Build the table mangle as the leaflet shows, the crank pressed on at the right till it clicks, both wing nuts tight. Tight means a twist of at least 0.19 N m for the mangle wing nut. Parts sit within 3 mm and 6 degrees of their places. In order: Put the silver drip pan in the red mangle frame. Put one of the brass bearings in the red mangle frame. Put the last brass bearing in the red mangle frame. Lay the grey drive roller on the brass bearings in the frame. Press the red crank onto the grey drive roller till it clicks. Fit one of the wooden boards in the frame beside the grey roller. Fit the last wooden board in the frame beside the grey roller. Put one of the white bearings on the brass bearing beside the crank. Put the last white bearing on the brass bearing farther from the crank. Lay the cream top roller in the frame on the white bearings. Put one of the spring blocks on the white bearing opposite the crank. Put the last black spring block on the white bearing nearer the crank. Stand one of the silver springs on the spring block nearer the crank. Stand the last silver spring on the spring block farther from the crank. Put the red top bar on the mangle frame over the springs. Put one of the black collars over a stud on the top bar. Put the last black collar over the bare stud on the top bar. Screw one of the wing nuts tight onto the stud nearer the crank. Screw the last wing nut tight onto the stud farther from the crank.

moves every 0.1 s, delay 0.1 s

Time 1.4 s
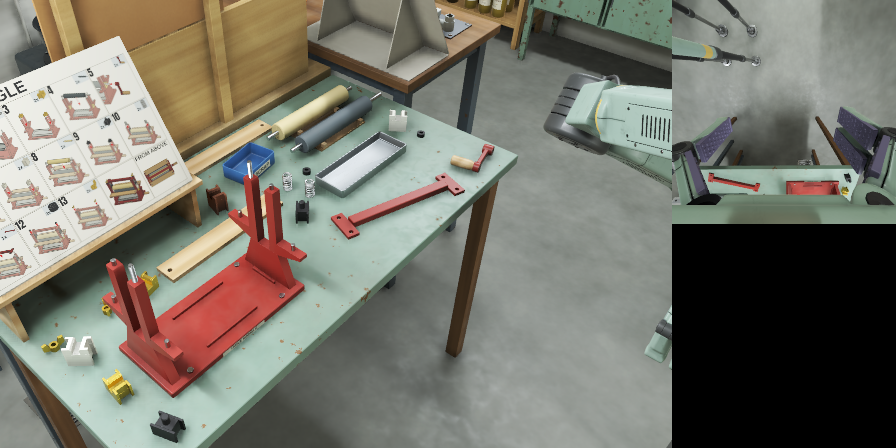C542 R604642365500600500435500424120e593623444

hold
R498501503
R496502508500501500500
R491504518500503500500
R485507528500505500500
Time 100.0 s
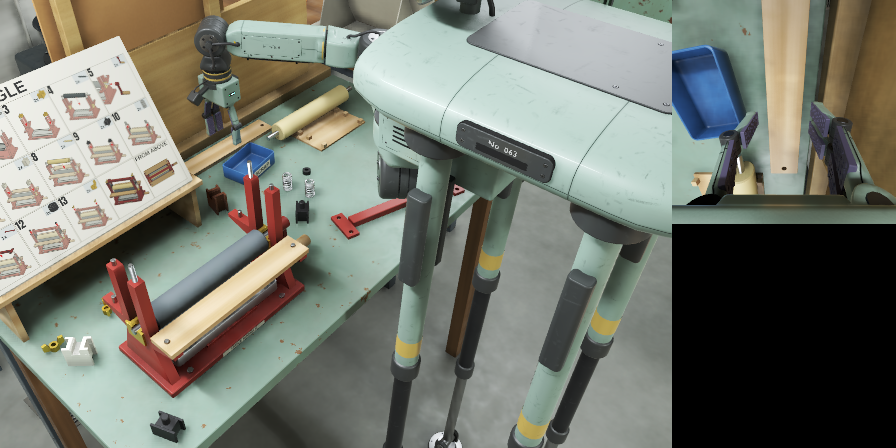C542 R436721571500600500423500563066e525664560

R499519499
R499513500
R500507500
R500503500
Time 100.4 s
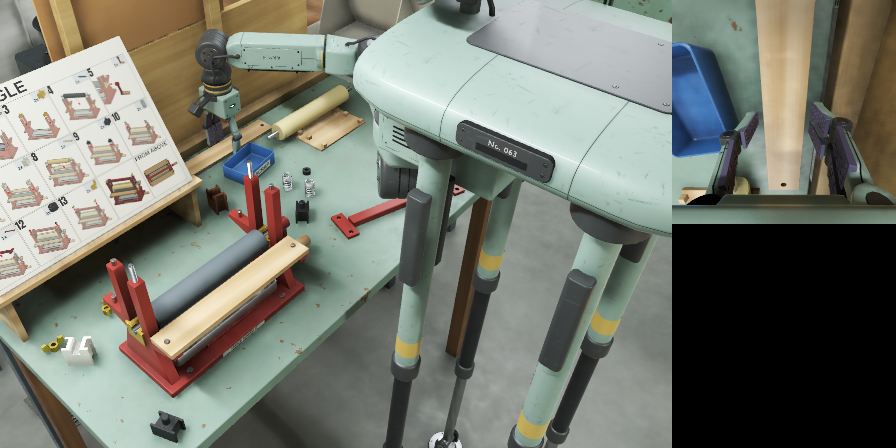C542 R435727571500600500423500563066e525667560

hold
hold
R500500500499500500460
R500500500499500500460
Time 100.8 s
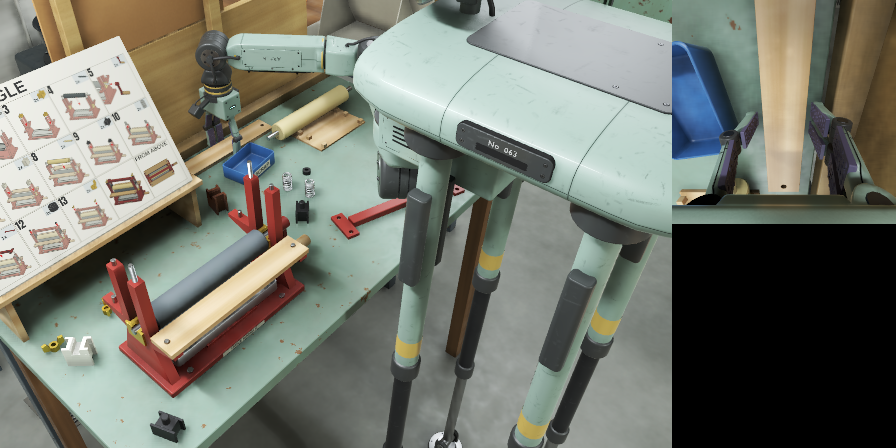C542 R435727571500600500423500563065e525667560

R500500500500500500460
R500500500500500500460
R500500500500500500460
R500500500500500500490
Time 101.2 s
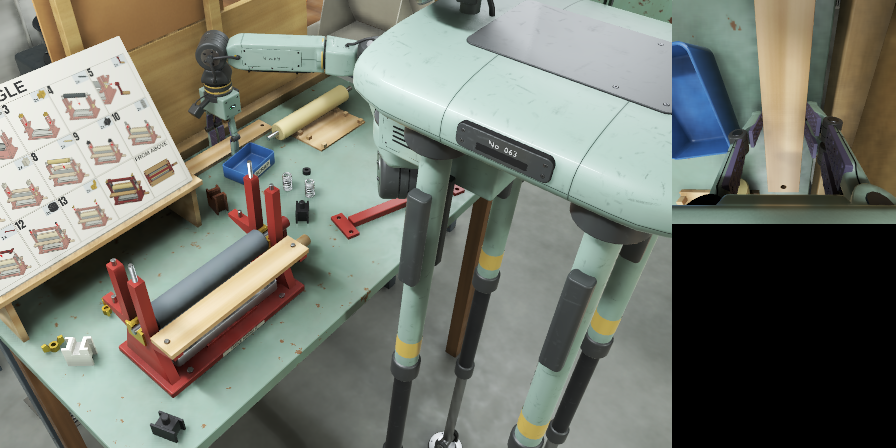C542 R435727571500600499423500563052e525667560

R500500500500500500490
R500500500500500500490
hold
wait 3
R500493500
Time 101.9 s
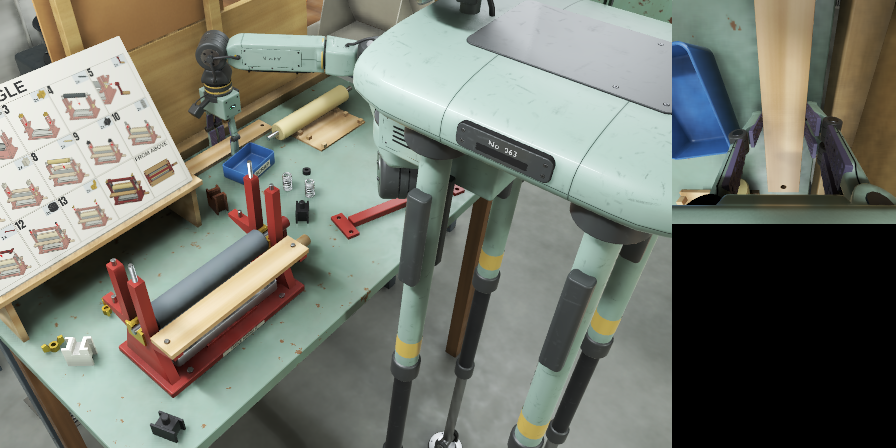C542 R435727571500600500423500563051e525667560

R501485500
R502473499
R503465497e502486500
R508465491
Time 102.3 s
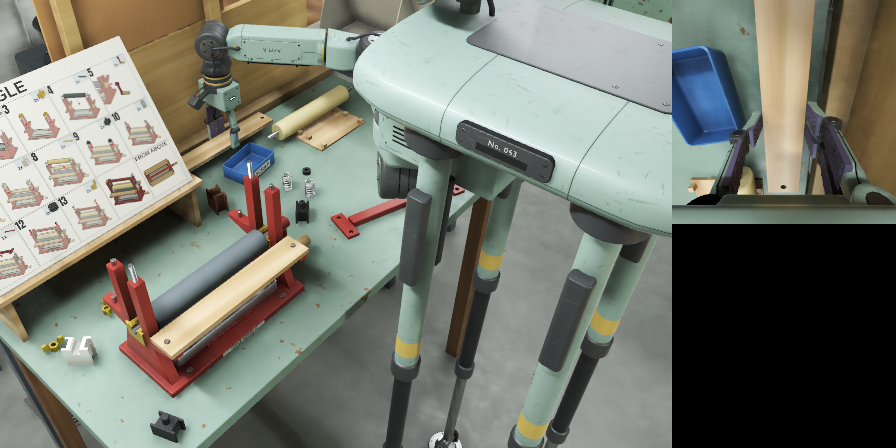C542 R436717570500600500423500563051e526663560

R516472484
R526479476
R532481467
R536483464
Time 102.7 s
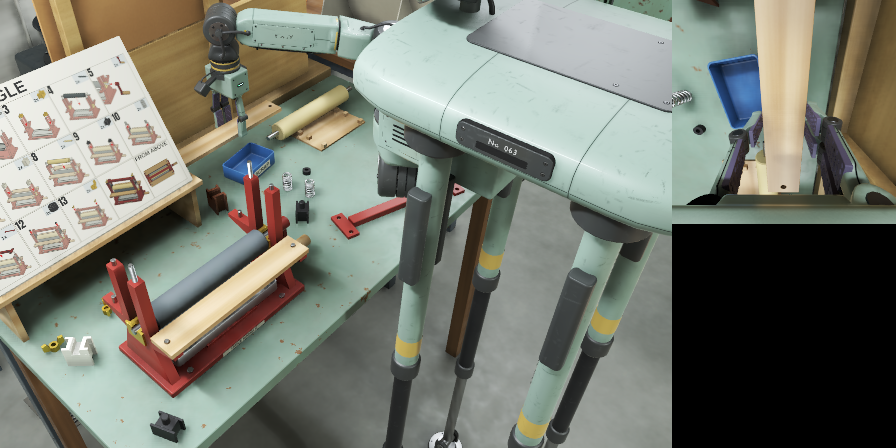C542 R446707560499600500423499563051e536658560

R538483462
R538482462e535485494
R538482462e535474490
R537482462
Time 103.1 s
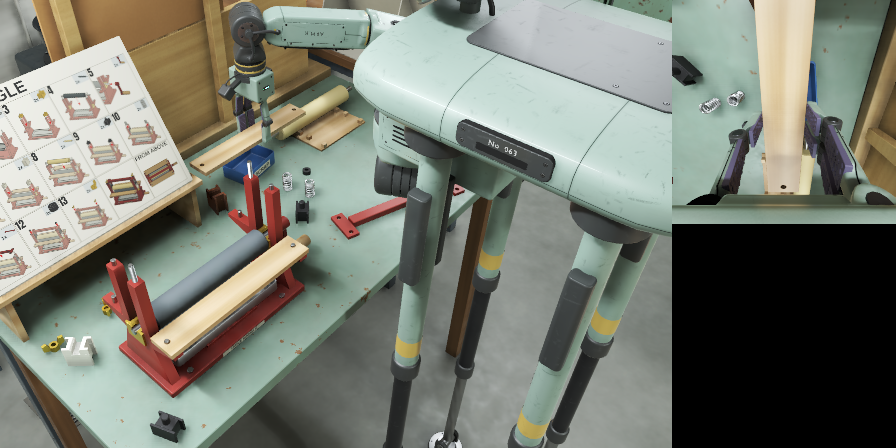C542 R462699545499600501423499563051e551651558

R536483462
R529485461
R518487460
R502489458
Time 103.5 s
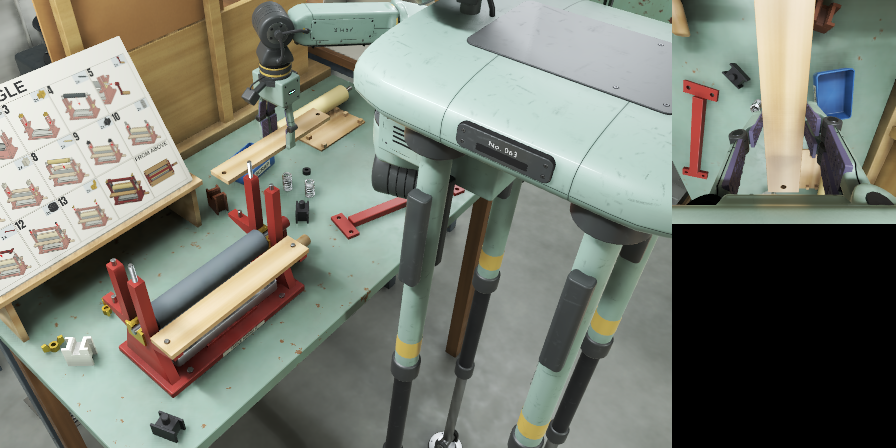C542 R474693528499600501423499564051e560646555

R487492457
R474495455
R468497455e444489505
R466497455e441490502
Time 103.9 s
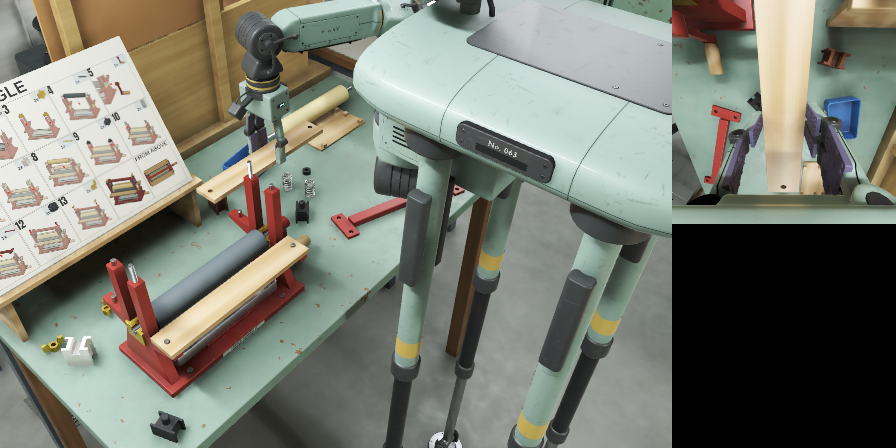C542 R466690510501600500423500564051e543639556

R466497455e442486496
R466496455e442486491
R466496456e441494489
R469497459e445496486
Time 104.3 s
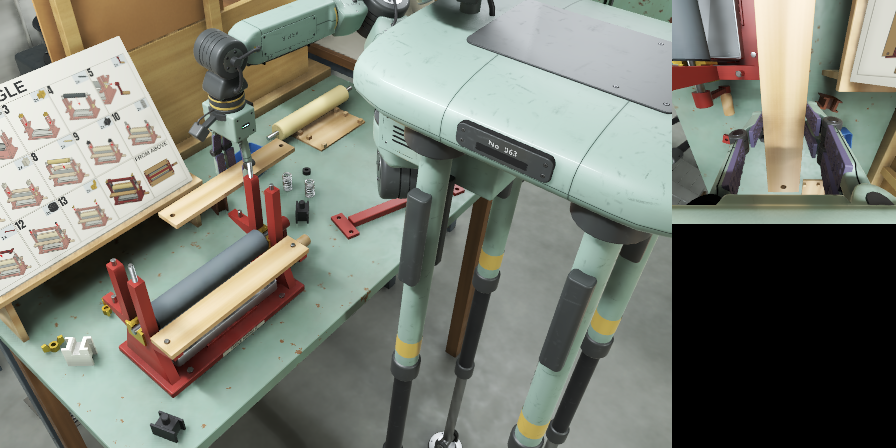C542 R452689491501600500423500564051e517634552

R474497465e453502487
R482498476e466508491
R488499485e477510495
R494500493e489506498
